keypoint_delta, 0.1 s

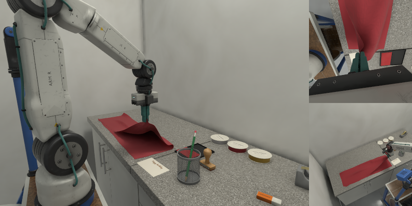R -48 241 816, -1 100 0, 81 1 59, 2. Camera 402, -1 20 98, 100 3 0

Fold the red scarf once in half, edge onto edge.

R492510488500500495502500506
